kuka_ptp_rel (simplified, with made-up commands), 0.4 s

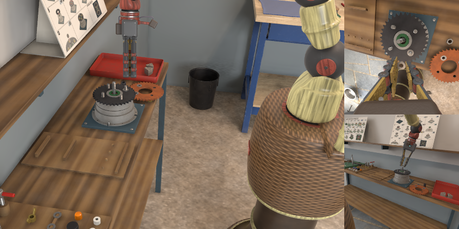R joints 12 25 25 76 16 62 -33, 639 -40 182, -5 23 -97, 20 -95 -24, 19. Torso joints 246. Base. Camera 373 1166 800, 7 -84 -54, -99 -12 6

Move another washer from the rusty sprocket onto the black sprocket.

PTP_REL {A1 -3.55, A2 -0.52, A3 0.39, A4 0.84, A5 1.59, A6 -3.61, A7 11.69}
GRIP(18.6)
